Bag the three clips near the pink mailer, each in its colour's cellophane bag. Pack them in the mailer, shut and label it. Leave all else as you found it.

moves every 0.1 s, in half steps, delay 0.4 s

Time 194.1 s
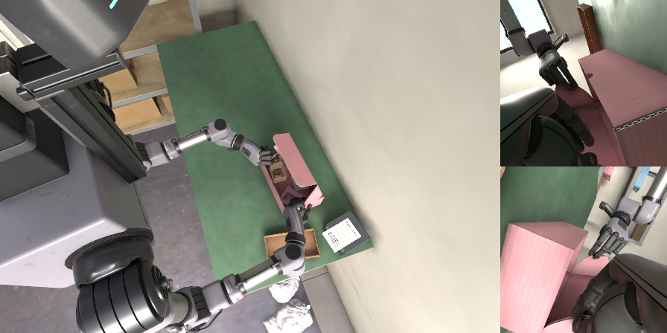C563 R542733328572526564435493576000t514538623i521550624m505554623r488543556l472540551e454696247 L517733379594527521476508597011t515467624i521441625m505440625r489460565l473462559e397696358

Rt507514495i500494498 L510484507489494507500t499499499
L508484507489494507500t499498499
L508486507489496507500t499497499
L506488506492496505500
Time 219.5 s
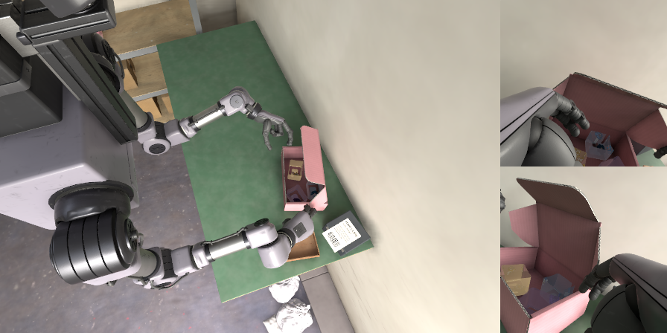C563 R534735319505588547588474539070t515504624i524589625m505589625r489540566l473538559e431697273 L520714379521557420405492469060t515491624i524416626m505416626r489460566l473462559e412696378

hold
hold
R492496493t500502500i500498500m500498500 L502500504507508492500t500498500m500502500
R487492487498498498500t500505500i499495500m500495500 L503500510515516483500t500495500i500504500m500506500
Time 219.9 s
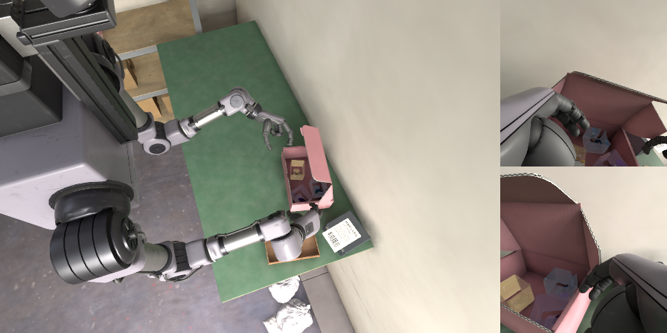C563 R537736324486579559598501521070t515504624i524589625m505589625r489540566l473538559e440696277 L520714379521557420405492469060t515491624i524416626m505416626r489460566l473462559e412696378

R481486483495490490500t500508500i499491500m500492500 L503498518526524472500t500491500i499507500m500509500
R481482481491480479500t500510500i499490500m500490500 L503498520535532464500t500489500i499510500m500511500
R485480485486470469500t500511500i499489500m500489500 L503496520537536460500t500490500i499511500m500506500
R491480491481464461500t500510500i499489500m500489500 L505496520537536460500t500497500i499506500m500505500
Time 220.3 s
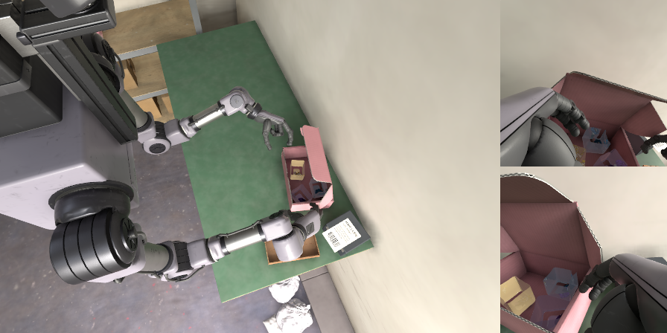C563 R537736324486579560598502520069t515505624i524589625m505589625r489540566l473538559e440696276 L520714379520558421404495472060t515491624i524416626m505416626r489460566l473462559e412696379

R494480496479460456500t500508500i500495500m500495500 L502498522537536460500t500497500i500504500
R496482496479458454500t500503500i500496500m500496500 L503498520537536460500i500503499m500503499
R496482496479458456500t500503500 L503498520537536460500t501492498i500505498m500505498r500500498l500500499
R494484496479458456500t500503499i500496499m500497499r500500499 L501498520539536461500t500499500i500500499m500501500r500501500l500500501
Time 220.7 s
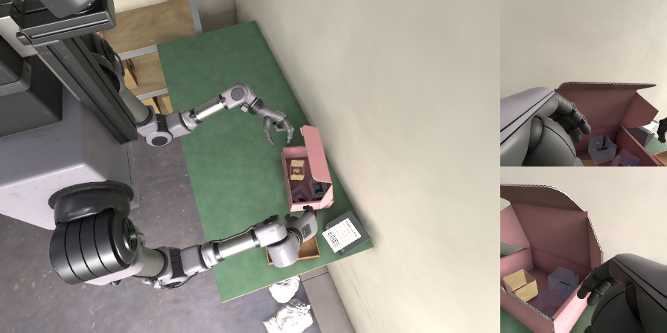C563 R533732320490584553594490534048t515515625i523577625m505578625r489540566l473538559e436697272 L520714384519570432403523496038t515480624i523426626m505427626r489460566l473462559e413696387

R494484496479458456500t500501500i500499500m500499500r500501500 L503500520539536461500i500498500r500500501
R494484494479458456500 L503502518537536460500m500498501r500500501l500500501
R496484496479456456500r500500501 L505500520537536458500t500501500i500499501
R498484498479458456500i500501500 L505500520537536460500
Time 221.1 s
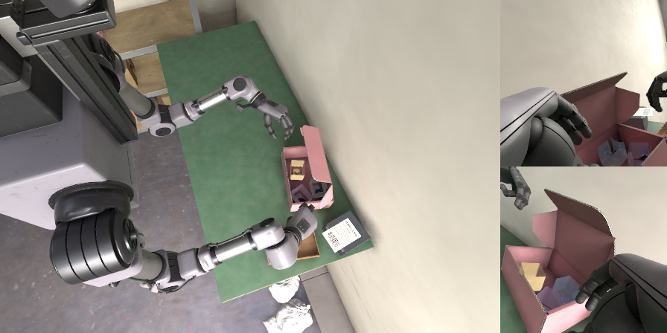C563 R533728318506593537571470563034t515522625i523570625m505571625r489540566l473538559e435697269 L521714389525581447417547532030t515476624i522432625m505431625r489460566l473462559e415694396

R502484496479458456500 L509500521537536460500
R506484496479458456500t500501500 L513502519537536460500
R512484499479458456500 L515504517539536461500
R514484501479458456500 L515504517539536461500
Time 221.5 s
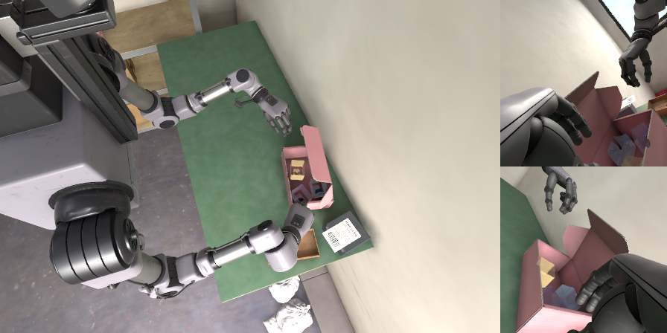C563 R532725317527592527535464586032t515523624i522569625m505570625r489540566l473538559e435697266 L522714394539584463446553566031t515476624i523430625m505430625r489460566l473462560e417692402

R518484503479458456500 L517504517539536461500
R520484503479458456500 L519504517539536461500
R524484504479458456500 L521504516539536461500
R524486504479458456500 L521506514537536460500
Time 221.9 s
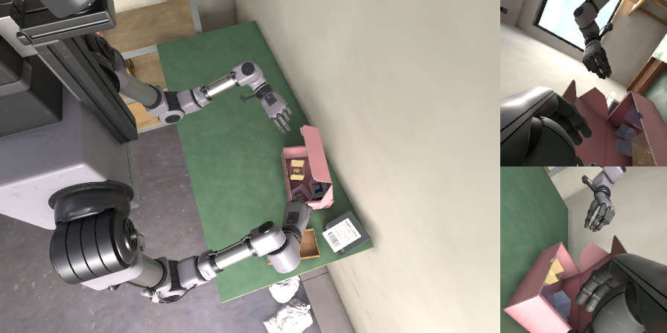C563 R535721316549583525494474596032t515524624i523570625m505570625r489540567l473538559e437696264 L525714399555579474483541590031t515477624i523430626m505430625r489460566l473462560e423690406

R528494508483464463500 L525510512532532466500
R531504514486472471500 L532514508528526472500
R531512518491484481500 L534518498517516481500
R527520520496494494500 L533522490507506492500
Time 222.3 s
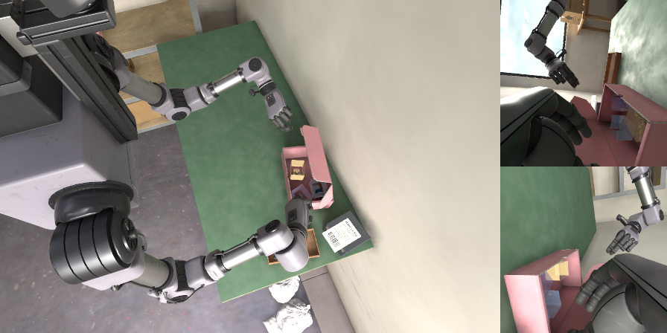C563 R539717317566569532459497591031t515524624i523570625m505570625r489540567l473538559e443696264 L530715402571567478518514597031t515477624i523430626m505430625r489460566l473462560e429687406

R523524520 L529524488
R525520520500500500500 L531522488502500500500
R521520516 L527520490
R519518513 L523516492
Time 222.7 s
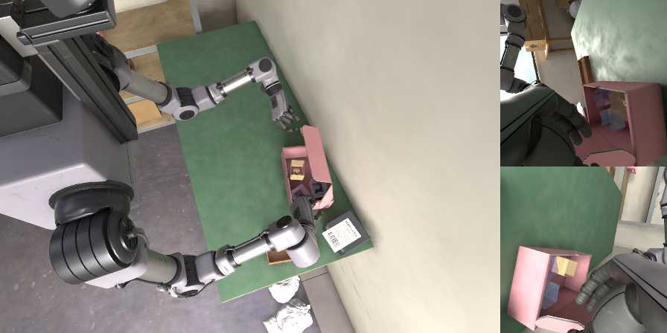C563 R546717320572556540443517580031t515524624i523570625m505570625r489540567l473538559e449695268 L537717403579556475537489592031t515477624i523430626m505430625r489460566l473462560e437685405

R513514511 L517514493
R509508509 L512510495
R504506504 L506504496
hold
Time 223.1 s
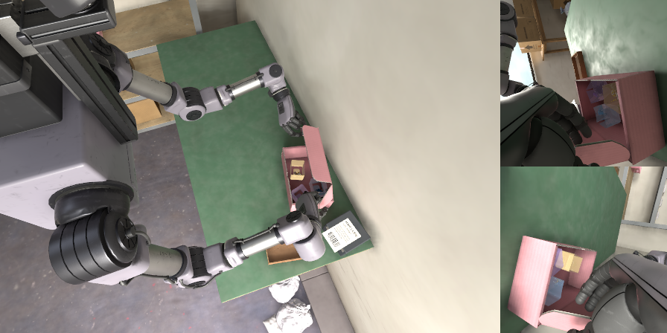C563 R551722325572556540442518579031t515524624i523570625m505570625r489540567l473538559e454694273 L543722401579556475538487592031t515477624i523430626m505430625r489460566l473462560e444682402

hold
hold
Rt500504500i500497500m500497500 Lt500497500i500504500m500504500
Rt500505500i500495500m500495500 Lt500495500i499506500m500505500
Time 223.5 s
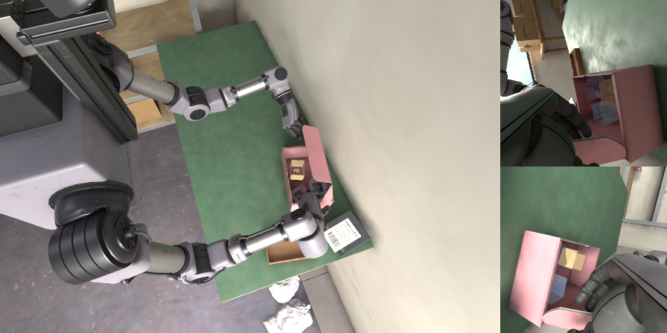C563 R554724326572556540442518580031t515524624i523570625m505570625r489540567l473538559e456694275 L546724400579556475538487592031t515477624i523430626m505430625r489460566l473462560e447680401

Rt500505500m500495500 Li499506500m500505500
Rt500505500i500495500m500495500 Lt500496500i499506500m500506500
Rt500504500i500495500m500495500 Lt500496500i499506500m500505500
Rt500504500i500495500m500495500 Li499506500m500506500
Rt500504500i500495500m500495500 Lt500496500i499507499m500506499
Rt500505500i500495500m500495500 Lt500496500i499507499m500506499
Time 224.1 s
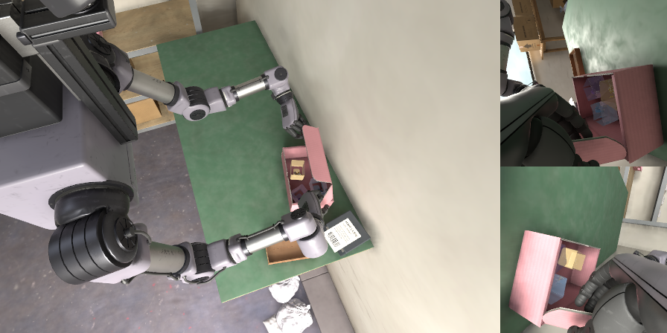C563 R554724326572556540442518580023t515528624i522566625m505566625r489540567l473538559e456694275 L546724400579556475538487592023t515473624i522435626m505435625r489460566l473462560e447680401

Rt500505500i500495500m500495500 Lt500496500i499506500m500505500
Rt500505500i499495500m500495500 Lt500496500i500504500m500504500
Rt500505500i499494500m500495500 Lt500496500i500503500m500505500
Rt500501500i500497500m500499500 Lt500496500m500501500
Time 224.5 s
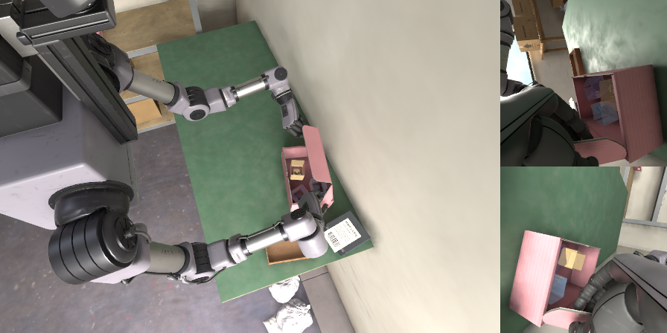C563 R554724326572556540442518580012t515533625i522560625m505560625r489540567l473538559e456694275 L546724400579556475538487592011t515469624i521442626m505442625r489460566l473462560e447680401

Rt501508497i500497498m500496497r500500498 Lt500496499i500503499m500502499l500500499
Rt502516494i500495497m500493496r500500497l500500498 Lt501489496i500506498m500505497r500500497l500500498
Rt502520491i499492496m500491494r500500497 Lt502482493i499509496m500509495l500500497
Rt502518492m500490495r500500497l500500497 Lt503481493i499510496m500509495r500500497
